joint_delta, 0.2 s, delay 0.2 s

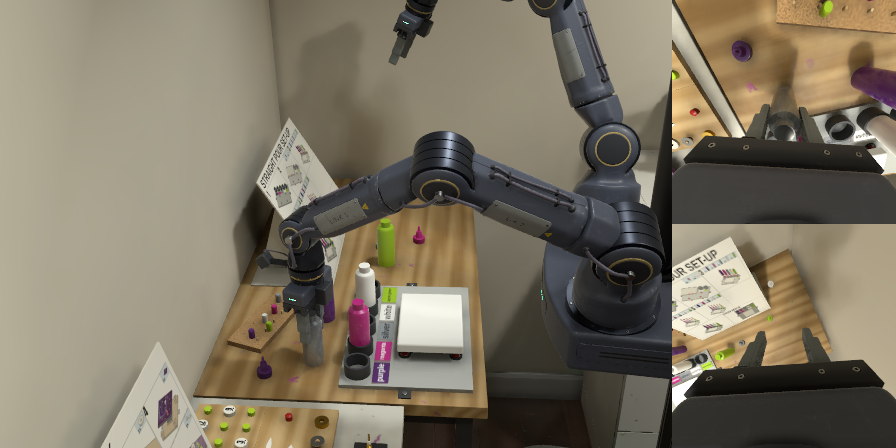R joints -2 22 -34 58 2 70 -18, 551 -480 414, 40 -9 -91, -22 -97 0, 52. L joints 5 58 7 67 -31 58 2, 606 214 77, 0 0 -100, -23 -97 0, 40. Torso joints 577. Base. Camera 226 1345 951, 24 -85 -48, -97 -24 -6

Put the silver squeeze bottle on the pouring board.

L497492502500503508500490 B500500500
